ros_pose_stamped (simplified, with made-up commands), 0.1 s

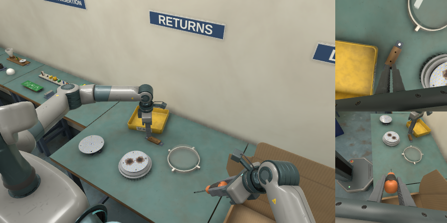R 421 -349 272, 15 55 -82, 97 -26 0, 32. L 688 132 48, 0 0 -100, -81 -59 0, 8. Base. Camera -49 -470 968, 65 42 -63, 54 -84 -1
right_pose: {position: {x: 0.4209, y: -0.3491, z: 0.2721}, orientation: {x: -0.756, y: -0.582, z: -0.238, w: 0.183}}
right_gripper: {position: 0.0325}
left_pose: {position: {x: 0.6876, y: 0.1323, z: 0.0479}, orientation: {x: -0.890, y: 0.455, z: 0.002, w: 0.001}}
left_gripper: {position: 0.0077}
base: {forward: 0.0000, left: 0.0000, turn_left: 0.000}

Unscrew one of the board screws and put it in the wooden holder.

right_pose: {position: {x: 0.4207, y: -0.3492, z: 0.2724}, orientation: {x: -0.755, y: -0.582, z: -0.239, w: 0.183}}
right_gripper: {position: 0.0000}
left_pose: {position: {x: 0.6878, y: 0.1318, z: 0.0462}, orientation: {x: -0.890, y: 0.456, z: 0.000, w: 0.000}}
left_gripper: {position: 0.0000}
base: {forward: -0.0001, left: -0.0001, turn_left: 0.000}
